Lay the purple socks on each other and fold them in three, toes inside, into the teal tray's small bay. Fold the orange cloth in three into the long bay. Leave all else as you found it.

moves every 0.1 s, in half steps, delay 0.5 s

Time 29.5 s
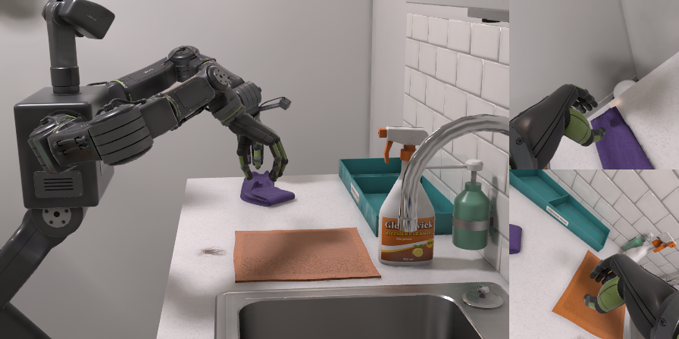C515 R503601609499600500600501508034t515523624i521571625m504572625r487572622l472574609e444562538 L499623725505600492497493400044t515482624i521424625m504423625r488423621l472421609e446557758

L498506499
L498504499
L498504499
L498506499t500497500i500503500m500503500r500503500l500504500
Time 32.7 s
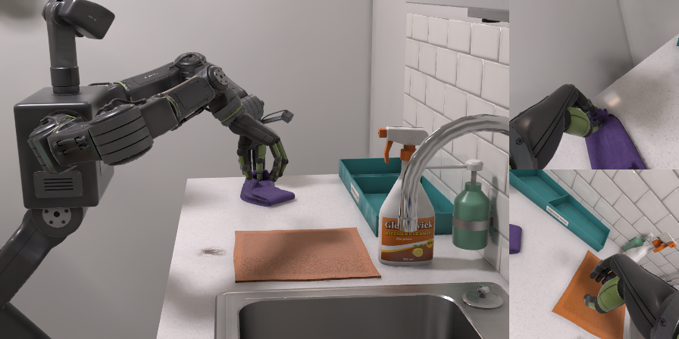C515 R503601609499600500600501508034t515523624i521571625m504572625r487572622l472574609e444562538 L500630719505600492498492400003t514467626i521450626m504449627r487453622l472451609e451561755

L509452451e509460456
L511458441499500497500e512460444
L513462436497500497500e514466440
L513476431497500497500
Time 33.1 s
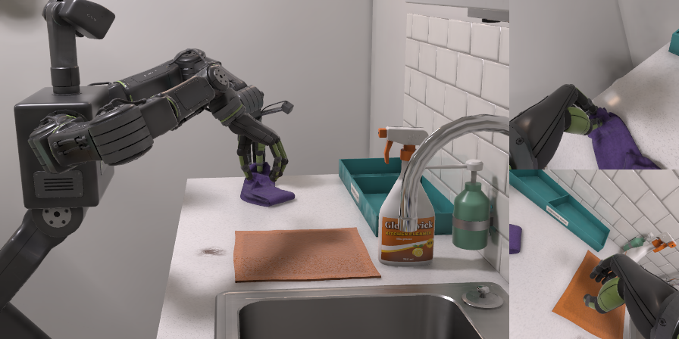C515 R503601609499600500600501508034t515523624i521571625m504572625r487572622l472574609e444562538 L500623715505599491498491400002t515464626i522448626m505447626r488453622l472451609e451557752

L512492429497500497500
L514506430
L513516431497502497500
L510526439
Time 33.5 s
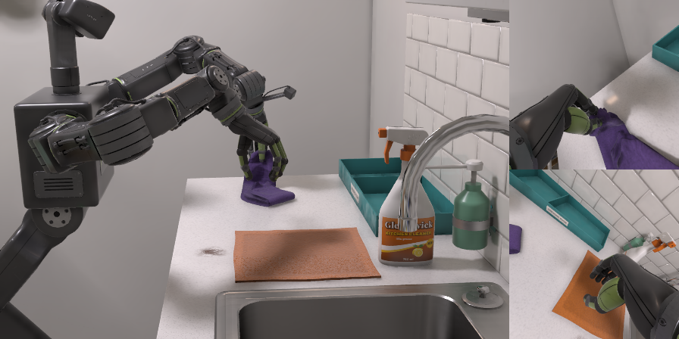C515 R503601609499600500600501508034t515523624i521571625m504572625r487572622l472574609e444562538 L502612705506599490497491400002t515464626i522448626m504447627r488453622l472451609e453547742

L509534449
L507538459e515520456
L506540468
L502532475t502481493i499510496m501504497r500497500l500497501
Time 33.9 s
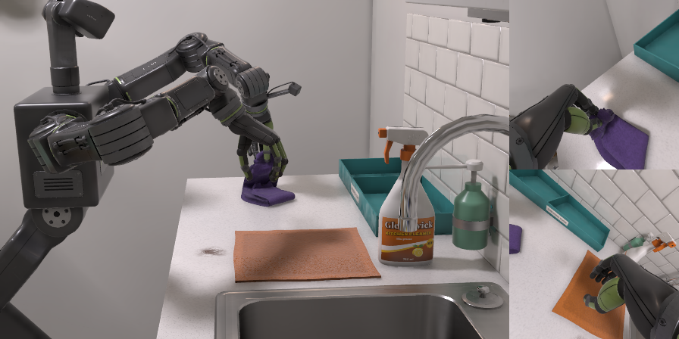C515 R503601609499600500600501508034t515523624i521571625m504572625r487572622l472574609e444562538 L506610689508599489497489401002t515464626i522448626m504447627r488453622l472451609e457546729

L502522481t501495497i500496501m500495499r499489501l501493500
L501512487t501507498i499487500m500490498r499478502l499483500
L501502494t500510499i499483500m500489499r500485500l500481500
L502500490498504499500t500512500i499485498m500489500l500487500
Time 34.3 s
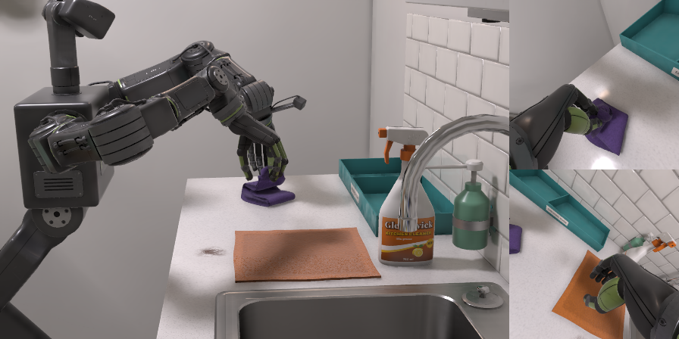C515 R503601609499600500600501508034t515523624i521571625m504572625r487572622l472574609e444562538 L508618676509599488496488401002t515464626i522448626m504447627r488453622l472451609e462551718

L508500482498508499500t500506501i500493499r501496499l501494499
L518500471500512500500t500501500m500497500
L526500461500518500500l500499500
L528498458501520498500e506526461
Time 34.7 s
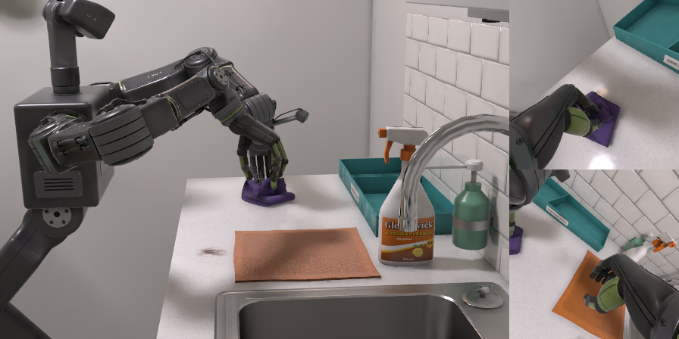C515 R503601609499600500600501508034t515523624i521571625m504572625r487572622l472574609e444562538 L509623671509599488496488401006t515465624i521444627m504442625r487441623l472443609e464554714

L525494459503520497500e507534464
L518484471508514497500e504524462
L509468484515504496500t500503500i500498500m500497500r500498500l500497500e498510460
L497464503520490496500t500515500i500486500m500486500r500486500l500486500e498512464
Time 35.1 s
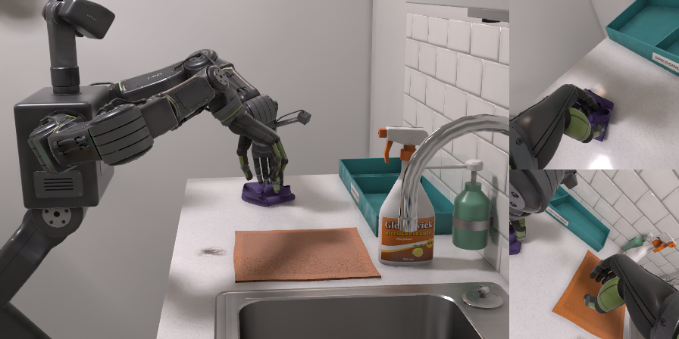C515 R503601609499600500600501508034t515523624i521571625m504572625r487572622l472574609e444562538 L512624667508599487491488401029t515475625i521431625m504431625r488432622l472430609e464556710

L487470520521474496500t500519500i500482500m500484500r500485500l500483500e500522471
L481484533521462496500m500486500r500488500e498514471
L479492541521454498500r500493499e488486462
L484494537515460500500l501498500e485476460
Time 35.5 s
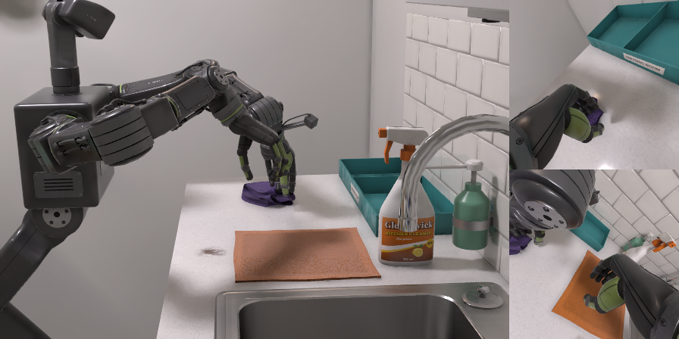C515 R503601609499600500600501508034t515523624i521571625m504572625r487572622l472574609e444562538 L518623658507599489477491403028t515474624i521431625m504432625r488431622l472429609e465561701

L489494526509472500500e488482468
L492496514504486500500r500499500e492492483
Le498498490
L497498503500500500500
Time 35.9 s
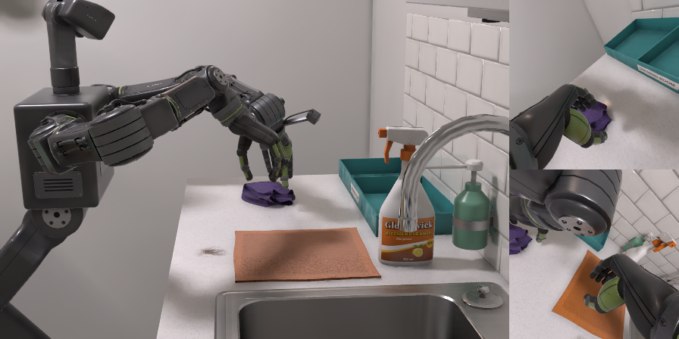C515 R503601609499600500600501508034t515523624i521571625m504572625r487572622l472574609e444562538 L516617662510599506494507400061t515491624i521415625m504416625r488416622l472412609e465564695

hold
hold
L497508501
L498522499
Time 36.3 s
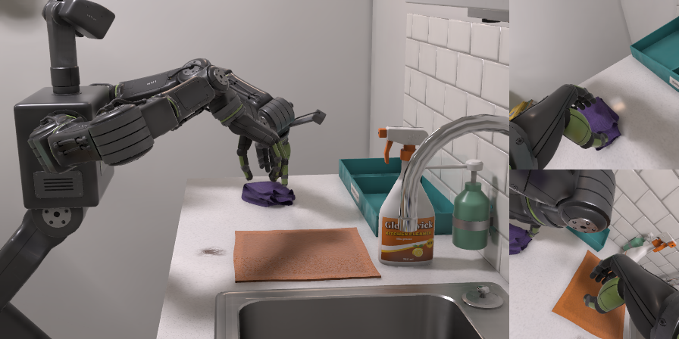C515 R503601609499600500600501508034t515523624i521571625m504572625r487572622l472574609e444562538 L514616668507598517516515403066t515494624i521413625m504413625r488412621l473412609e463559689

L498528499
L496528498
L496528500
L496526500
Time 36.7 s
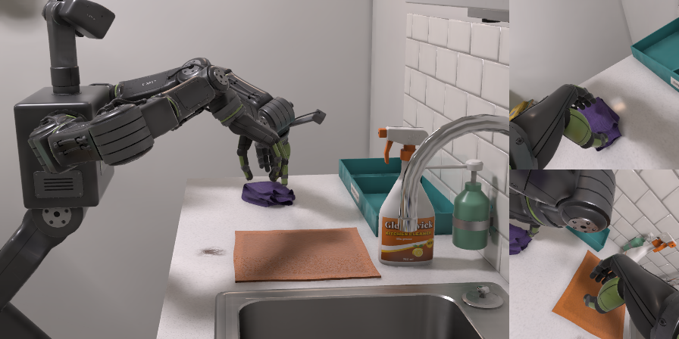C515 R503601609499600500600501508034t515523624i521571625m504572625r487572622l472574609e444562538 L514616668507598517517515403066t515494624i521413625m504413625r488412621l473412609e463559689

L497522501
L497518501501498498500
L498512504
L498508504500500500500
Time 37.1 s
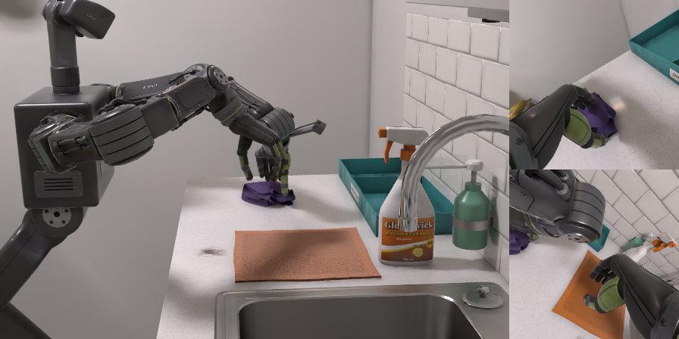C515 R503601609499600500600501508034t515523624i521571625m504572625r487572622l472574609e444562538 L514623667507598517516515403066t515494624i521413625m504413625r488412621l473412609e463562688

L498504504
L498504504
L498504504
L498506504t500497500i500503500m500502500r500503500l499499500
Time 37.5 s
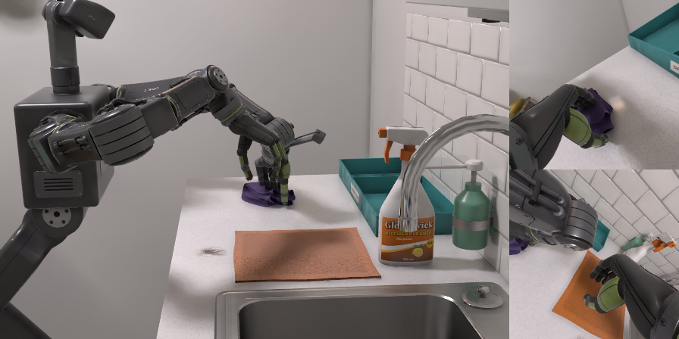C515 R503601609499600500600501508034t515523624i521571625m504572625r487572622l472574609e444562538 L514628667508598517517516403066t515494624i521413625m504413625r488412621l473412609e464566688

L498504505t500494500i500505500m500505500r500505500l499502500
L497500507i500505500r500505500
L496500509t500495500i500505500m500505500r500505500l500503499
L497500507t500495500i500505500m500505500r500505500l500503499
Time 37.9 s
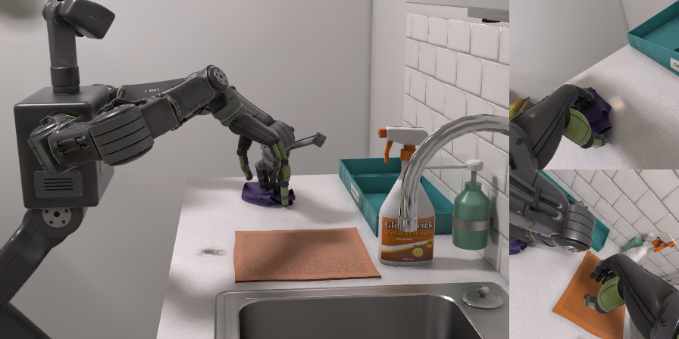C515 R503601609499600500600501508034t515523624i521571625m504572625r487572622l472574609e444562538 L514630667507598517517516403066t515494624i521413625m504413625r488412621l473412609e464567688

L497498507i500505500m500505500r500505500l500504500
L497498507t500496500i500505500m500504500r500505500l500506500
L497498507t500496500i500505500m500504500r500505500l500506500
L497498507t500496500i500505500m500504500r500505500l500505500
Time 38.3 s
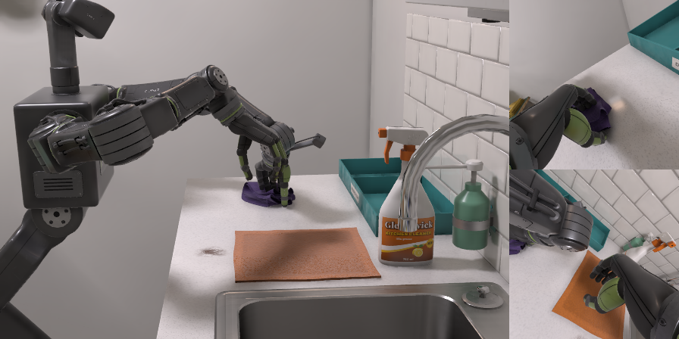C515 R503601609499600500600501508034t515523624i521571625m504572625r487572622l472574609e444562538 L514630668507598518517516403057t515489624i521418625m504417625r488417621l472414610e464567688

L497498507t500496500i500505500m500504501r500505500l500505500
L497500507t500496500i500505500m500504501r500505500l500505500
L497500507t500496500i500505500m500504500r500505500l500505500
L497498507t500496500i500505500m500505500r500505500l500505500
